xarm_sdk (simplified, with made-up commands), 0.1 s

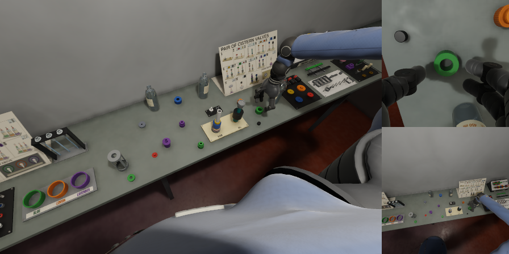R 617 -665 73, 0 0 -100, 100 -9 0, 53, tips 0 -38 177, 15 37 178, -15 37 178. Base. Head -21 57. Camera 121 -36 890, 51 -19 -84, -36 -93 0
arm.set_servo_cartesian([616.7, -665.0, 73.1, 179.9, 0.2, 85.1])
arm.set_gripper_position(295)
arm.move_thumb(0.0, -38.4, 176.7)
arm.move_index(15.2, 36.8, 178.1)
arm.move_middle(-15.2, 36.9, 178.4)
base.move(0.0, 0.0, 0.0)
head.move(-20.8, 56.7)

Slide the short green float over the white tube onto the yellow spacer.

arm.set_servo_cartesian([617.9, -666.3, 52.3, 179.8, -0.4, 85.1])
arm.set_gripper_position(297)
arm.move_thumb(0.0, -38.7, 176.8)
arm.move_index(15.2, 36.6, 178.0)
arm.move_middle(-15.2, 37.0, 178.4)
head.move(-20.6, 56.7)
